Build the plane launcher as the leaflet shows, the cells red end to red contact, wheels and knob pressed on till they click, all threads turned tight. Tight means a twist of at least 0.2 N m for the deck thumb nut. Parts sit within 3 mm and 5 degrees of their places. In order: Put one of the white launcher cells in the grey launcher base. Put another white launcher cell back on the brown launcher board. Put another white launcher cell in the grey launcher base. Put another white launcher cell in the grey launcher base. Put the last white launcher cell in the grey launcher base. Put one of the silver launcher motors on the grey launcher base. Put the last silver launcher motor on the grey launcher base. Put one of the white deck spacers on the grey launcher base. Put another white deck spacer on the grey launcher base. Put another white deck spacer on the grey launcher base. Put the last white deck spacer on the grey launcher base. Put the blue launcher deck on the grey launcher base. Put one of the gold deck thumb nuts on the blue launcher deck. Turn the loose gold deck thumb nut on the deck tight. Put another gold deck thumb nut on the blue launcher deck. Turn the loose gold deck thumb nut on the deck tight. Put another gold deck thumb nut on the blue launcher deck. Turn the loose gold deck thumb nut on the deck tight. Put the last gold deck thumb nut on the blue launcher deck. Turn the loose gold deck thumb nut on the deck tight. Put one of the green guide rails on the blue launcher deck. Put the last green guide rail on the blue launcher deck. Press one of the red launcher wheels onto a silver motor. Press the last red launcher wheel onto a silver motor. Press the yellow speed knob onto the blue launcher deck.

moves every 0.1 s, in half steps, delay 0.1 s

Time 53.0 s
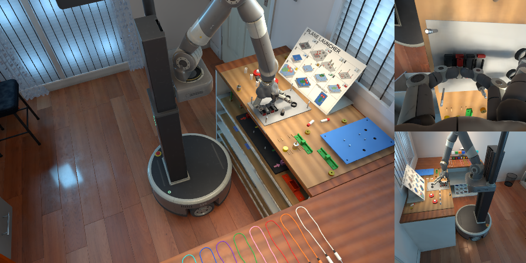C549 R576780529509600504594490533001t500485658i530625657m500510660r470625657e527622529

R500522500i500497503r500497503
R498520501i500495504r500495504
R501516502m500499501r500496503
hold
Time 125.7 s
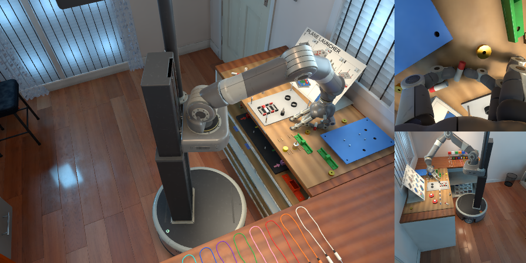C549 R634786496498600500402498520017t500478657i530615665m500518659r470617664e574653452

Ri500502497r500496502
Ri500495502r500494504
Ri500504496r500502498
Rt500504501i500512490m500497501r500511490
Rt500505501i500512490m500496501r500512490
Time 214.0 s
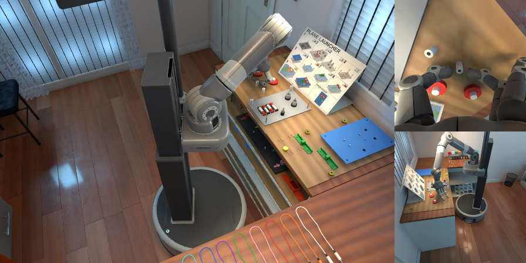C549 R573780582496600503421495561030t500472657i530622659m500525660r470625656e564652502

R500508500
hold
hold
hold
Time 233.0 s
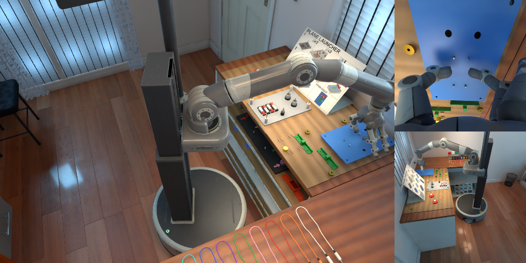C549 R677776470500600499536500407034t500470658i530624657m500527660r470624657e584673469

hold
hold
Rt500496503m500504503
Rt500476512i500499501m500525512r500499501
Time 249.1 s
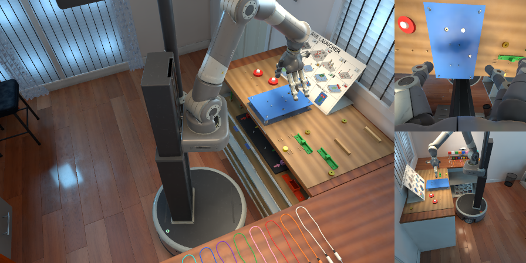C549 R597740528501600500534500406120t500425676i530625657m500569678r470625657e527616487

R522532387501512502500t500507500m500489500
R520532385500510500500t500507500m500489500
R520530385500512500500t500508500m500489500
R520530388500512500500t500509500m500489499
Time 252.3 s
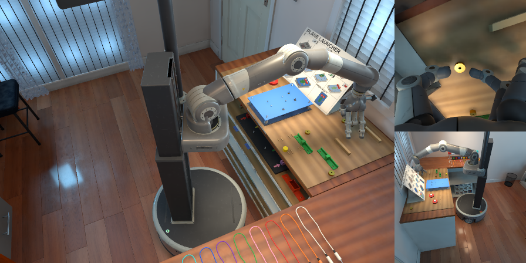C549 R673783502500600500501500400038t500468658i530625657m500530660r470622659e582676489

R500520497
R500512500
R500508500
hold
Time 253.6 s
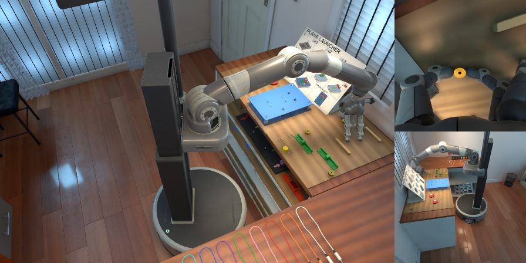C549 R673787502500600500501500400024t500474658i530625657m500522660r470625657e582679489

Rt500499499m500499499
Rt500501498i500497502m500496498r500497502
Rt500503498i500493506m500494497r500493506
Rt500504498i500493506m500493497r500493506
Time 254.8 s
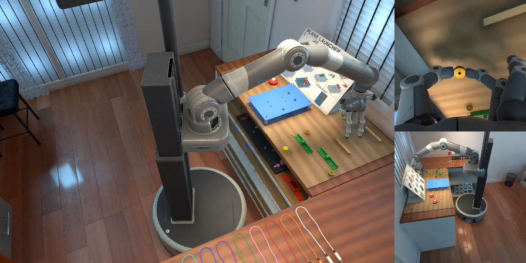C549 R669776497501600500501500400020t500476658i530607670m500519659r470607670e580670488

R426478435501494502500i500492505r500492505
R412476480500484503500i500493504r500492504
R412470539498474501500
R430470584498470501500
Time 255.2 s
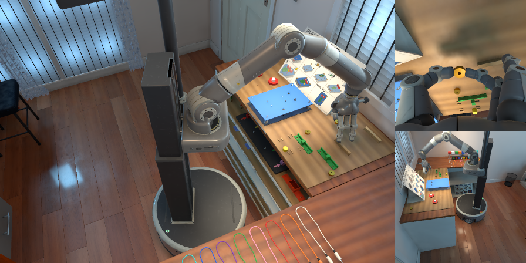C549 R652771488501600501509501400020t500476658i530599675m500519659r470598675e571650482

R448470608498470501500t500505498i500499500r500497501
R458472614498470501500
R461474612498472501500
R463480605500474503500i500498501
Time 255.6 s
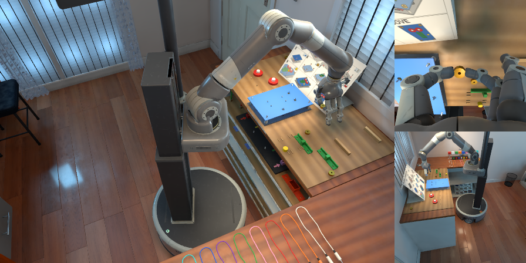C549 R640764512501600500532500405019t500476658i530597676m500519659r470594676e561641490

R468488588501478502500
R477500559500484500500
R485508531500492500500
R492512512
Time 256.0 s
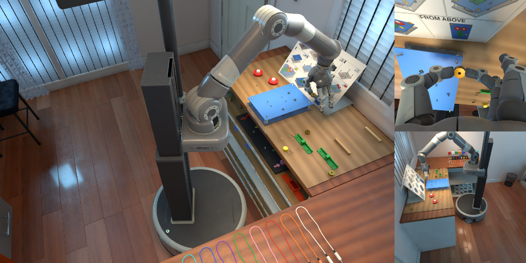C549 R634762528500600500546499411019t500476658i530595677m500519659r470594676e557640497

R494510500
R497506497
R497504497
R499504498
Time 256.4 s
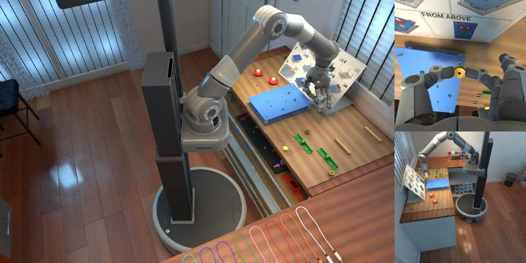C549 R633764529500600500546500411019t500476658i530595677m500519659r470594676e557640498

R499504498
hold
R499502498
hold
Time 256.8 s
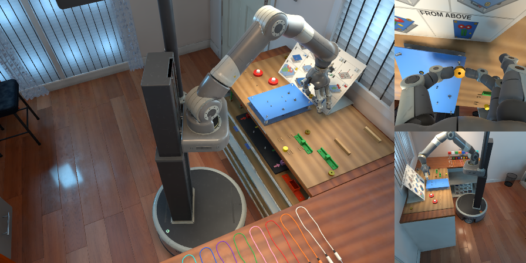C549 R633765529500600500546500411019t500476658i530595677m500519659r470594676e557641498

hold
hold
R498510501500498500500
R500522503499498498500
R500528503
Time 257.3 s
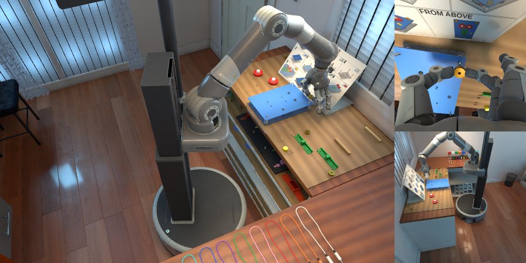C549 R633767529500600500546500411019t500476658i530595677m500519659r470594676e557641498

R498526501
R500520500
R500514500
R500512500
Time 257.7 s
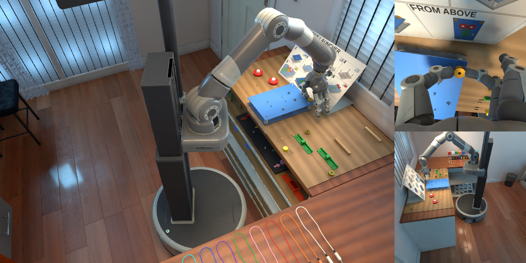C549 R633772529501600499546499411019t500476658i530595677m500519659r470594676e559644499

R499508498
hold
R498500501
hold
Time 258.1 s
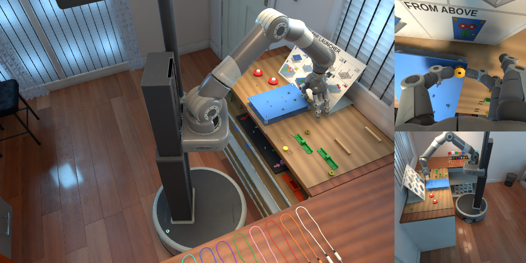C549 R633774529501600499546499411019t500476658i530595677m500519660r470594676e559644500

hold
Rt500502499m500496499
R498496501t500499500m500499500
R498494501t500498500m500501500
R499494498t500497500m500502500
R500494497t500496500m500503499
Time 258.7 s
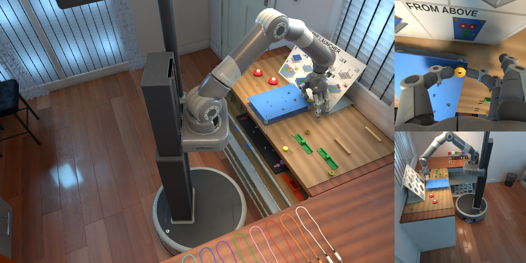C549 R633773529501600499546499411022t500475658i530595677m500521661r470594676e559644500

Rt500492500i500509496m500509499r500509496
R502496496t500488503i500517491m500517504r500517491
R503496495t500485512i500521487m500523518r500517491
R505496493t500477517i500517488m500520516r500516490
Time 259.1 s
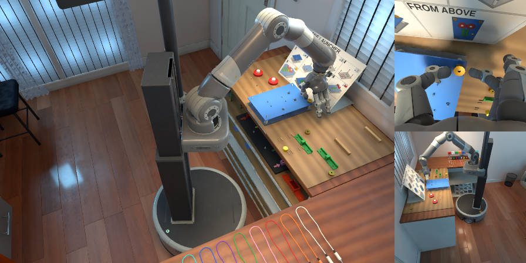C549 R633772528501600499546499411042t500467659i530606671m500532662r470605671e559644499

R505496493i500514489m500514511r500515489
R502496493t500488508i500510492m500508504r500512490
R499502496497500500500t500491504r500508493
R499506498
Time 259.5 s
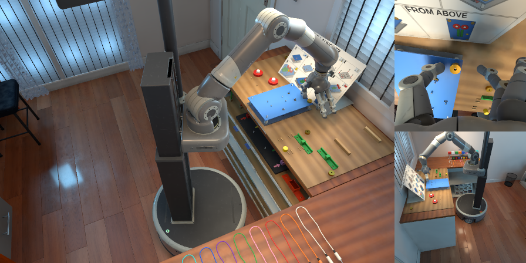C549 R634770526501600500546499411076t500452675i530623659m500551678r470621660e559643498

R499508498t500495499i500501499r500502498
R500504497t500495499
R500502494
R500500494t500496500
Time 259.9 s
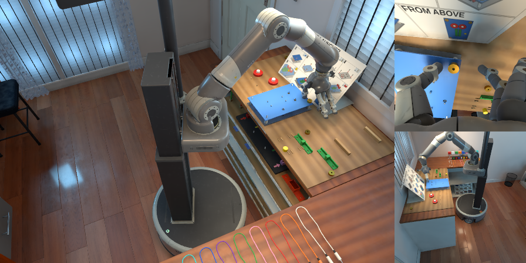C549 R634770526501600499546499411083t500446675i530623658m500553678r470624657e559643498

R502498496i500502498
R503496495
R503496495497498500500t500500501
R502496493t500501501
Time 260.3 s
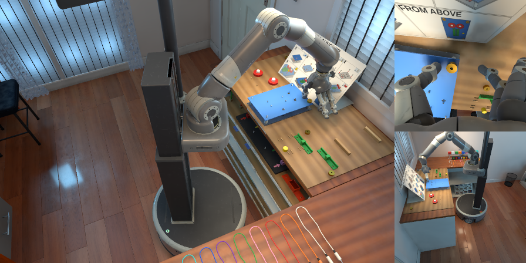C549 R635770524501600498546498411086t500444675i530623659m500553678r470624657e559643498

R503498492t500502501
R507500486
R511500482
R525500486
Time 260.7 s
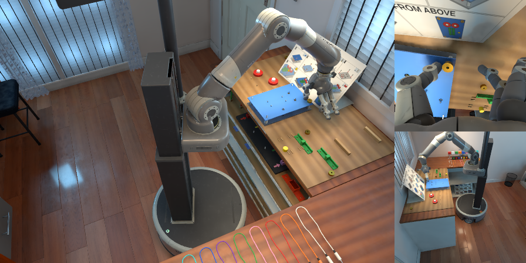C549 R636770522501600498547497412084t500445676i530623659m500553678r470624657e559643497

R538500489
R541500481t500504500
R533500471t500507500
R518500466t500509500
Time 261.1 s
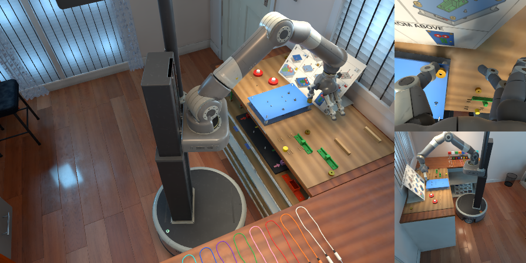C549 R643769520501600498547498412091t500439676i530623659m500553678r470624657e563646496

R501500465t500510500
R482500470t500511500
R465500480500498500500
R455502494
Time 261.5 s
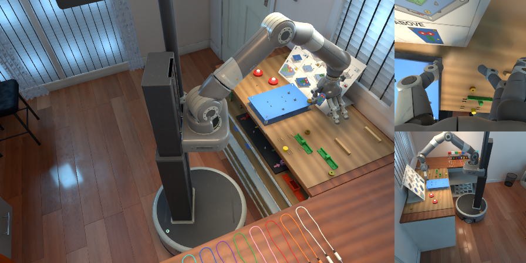C549 R643769514501600498546497411079t500450676i530623659m500553678r470624657e563645494

R456502506t500498500
R457502521t500494501
R464502528t500491501
R480500535t500487501
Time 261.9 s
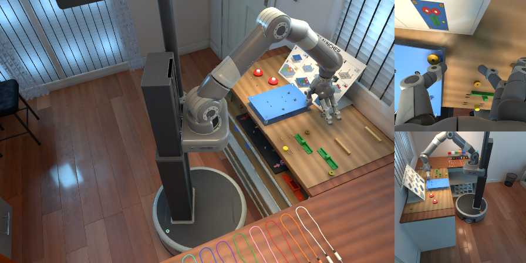C549 R634769515502600498546497411073t500457675i530623659m500553678r470624657e559640493

R497500534t500487500
R515500524t500489500
R529500512t500495500
R539500503t500501500
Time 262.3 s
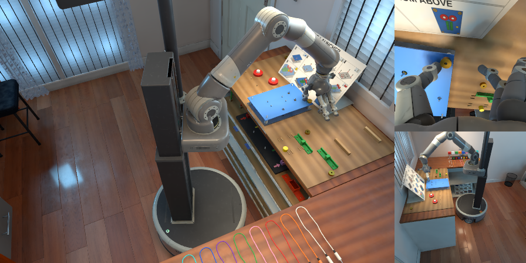C549 R635769521502600498547497412086t500443676i530623659m500553678r470624657e558641496

R542500493
R538500483t500506500
R532500473t500508500
R517500467t500509500
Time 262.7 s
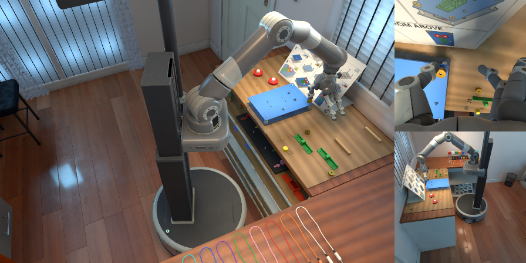C549 R643769520501600498547498412090t500439676i530623659m500553678r470624657e563646496

R500500466t500510500
R481500472t500510500
R465500480t500505500
R455500494e482474489
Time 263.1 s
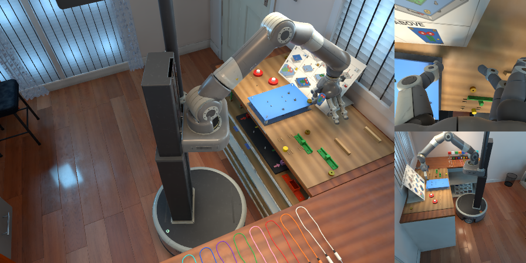C549 R643769514502600498545497411079t500450676i530623659m500553678r470624657e563645494

R454500508t500497500
R457502518t500493501
R464502531t500490501
R480502538t500488501
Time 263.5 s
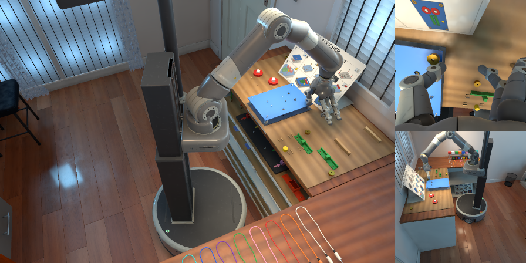C549 R634769514502600498546497411075t500455675i530623659m500553678r470624657e559640492

R497500534t500488500
R515500521t500491500
R527500513t500496500
R536500506t500501500
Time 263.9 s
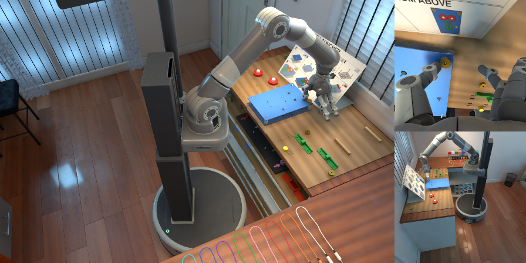C549 R635769521501600498547497412087t500442676i530623659m500553678r470624657e559641496

R541500496t500504500
R538500483t500506500
R532500473t500508500
R517500467t500509500
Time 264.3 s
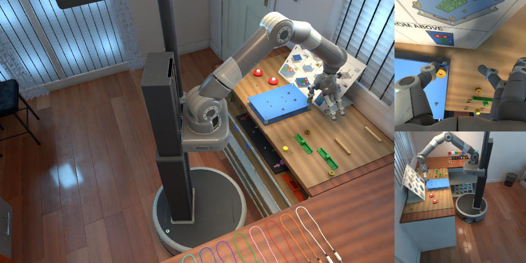C549 R643769520501600498547498412090t500439676i530623659m500553678r470624657e563646496

R500500466t500510500
R481500472t500509500
R466500482t500504500
R455500494
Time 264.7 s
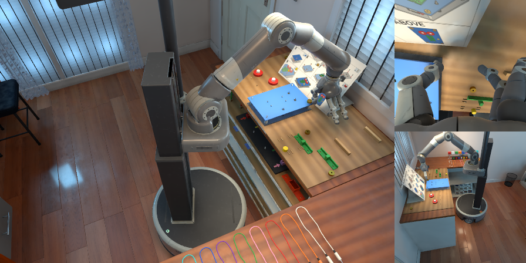C549 R643769514502600498545497411079t500450676i530623659m500553678r470624657e564645493

R453500506t500496500
R456502519t500492500
R465502530t500489500
R480500535t500487500
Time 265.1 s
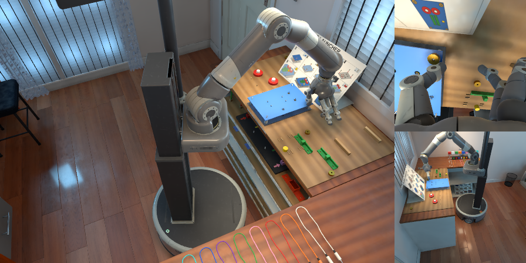C549 R634769514502600498546497411074t500455675i530623659m500553678r470624657e559640493

R496500535t500487500
R512500532t500490500
R518500530t500497500
R511500519t500502500
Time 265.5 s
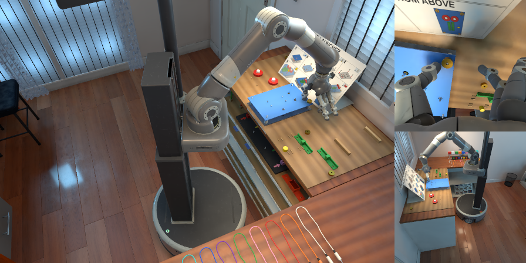C549 R634769522502600498547497412088t500442676i530623659m500553678r470624657e558641496

Rt500504500
hold
hold
R505500490
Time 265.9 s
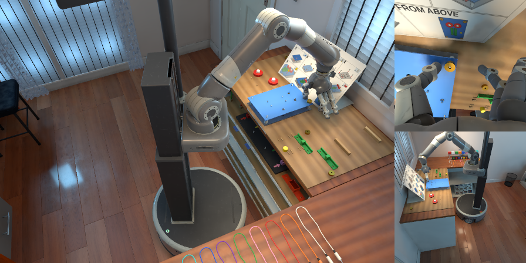C549 R635769524501600498547497412085t500444676i530623659m500553678r470624657e559643497

R511500482
R525500484
R536500487
R540500482t500505501
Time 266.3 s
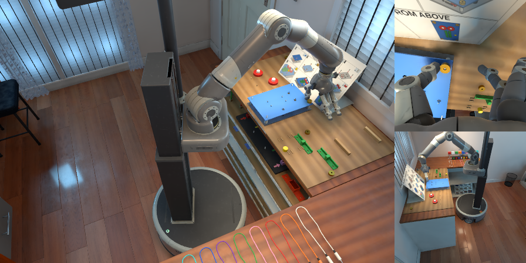C549 R639769522501600498547498412089t500440675i530623659m500553678r470624657e561644496

R533500474
R518500466t500509501
R500500466t500510500
R481502472t500510500
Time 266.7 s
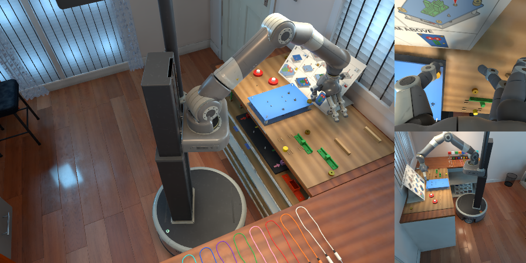C549 R645769517501600498546497411087t500443676i530623659m500553678r470624657e564647495

R466502482
R455502494t500501500
R454500505t500497500
R457502518t500493500
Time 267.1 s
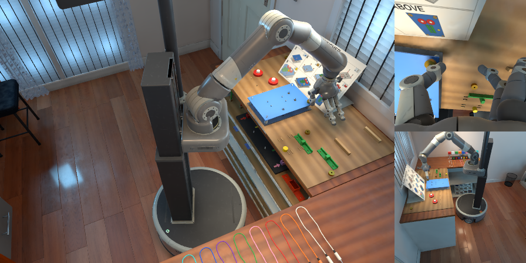C549 R639769513502600498546497411074t500455676i530623659m500553678r470624657e561642493

R465502530t500490500
R482500534t500487501
R499500533t500487500
R517500523t500489500
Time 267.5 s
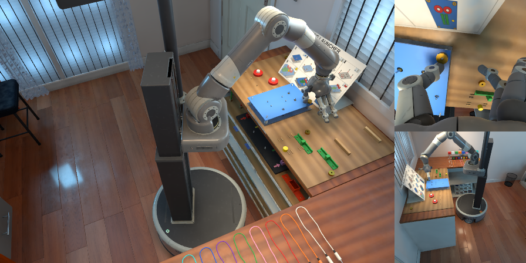C549 R633769518502600498547497412081t500448676i530623659m500553678r470624657e558640495

R529500512t500494500
R539500503t500501500
R546500495t500504500
R542500485t500507500
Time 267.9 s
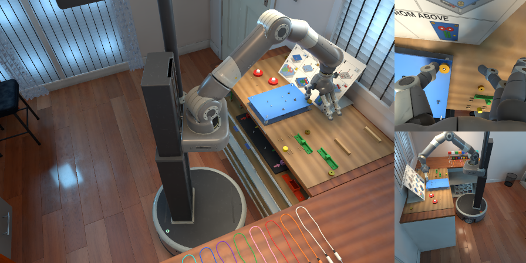C549 R639769521501600498547497412090t500439676i530623659m500553678r470624657e561644496

R535500476t500508500
R517500470t500509500
R499500472t500508500
R479498479t500504500
